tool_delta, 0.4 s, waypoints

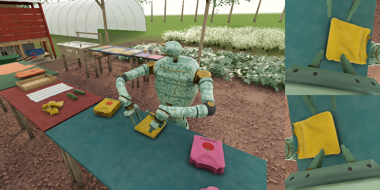R -53 709 885, 39 91 -14, -57 11 -82, 53. L 59 705 805, -27 90 33, 61 -10 79, 53. Base. Camera 786, -1 48 88, 100 2 0

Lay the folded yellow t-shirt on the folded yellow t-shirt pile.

R494516518501500500500 L495484518499500500500 B500500500
